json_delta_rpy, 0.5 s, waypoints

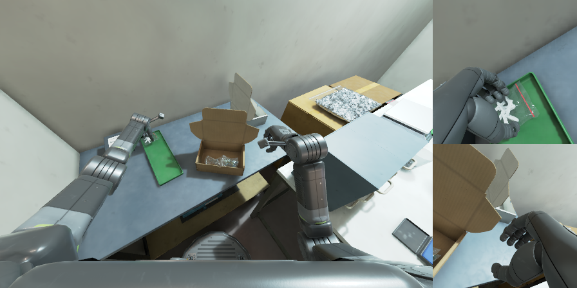R 450 -210 209, 25 6 -97, 97 -6 25, 38, tips 15 20 124, 21 73 125, 4 74 125, -13 74 122, -27 76 109. L 658 396 30, 0 0 -100, -80 -60 1, 47, tips 15 -16 124, 21 -78 125, 4 -78 125, -13 -78 122, -28 -80 109. Base. Head 0 50. Camera 69 1 664, 64 0 -77, 0 -100 0

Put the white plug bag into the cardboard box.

{"right": {"position": {"x": -0.4, "y": -0.4, "z": 0.1}, "thumb": {"thumb_x": 0.2, "thumb_y": 0.3, "thumb_z": 0.0}, "index": {"index_x": 0.0, "index_y": -0.2, "index_z": 0.0}, "middle": {"middle_x": 0.0, "middle_y": -0.2, "middle_z": -0.7}, "ring": {"ring_x": 0.1, "ring_y": -1.2, "ring_z": 0.0}, "little": {"little_x": 0.0, "little_y": -1.4, "little_z": 0.0}}, "left": {"position": {"x": 0.0, "y": 0.0, "z": -10.0}, "rotation": {"roll": 0.4, "pitch": -0.4, "yaw": 0.0}, "thumb": {"thumb_x": 0.0, "thumb_y": -1.1, "thumb_z": 0.0}, "index": {"index_x": 0.0, "index_y": 1.2, "index_z": 0.0}, "middle": {"middle_x": -1.0, "middle_y": 1.9, "middle_z": -0.1}, "ring": {"ring_x": 0.0, "ring_y": 1.6, "ring_z": 0.0}, "little": {"little_x": 0.0, "little_y": 1.6, "little_z": 0.0}}, "base": {"forward": -0.2, "left": -0.4, "turn_left": 0.0}}
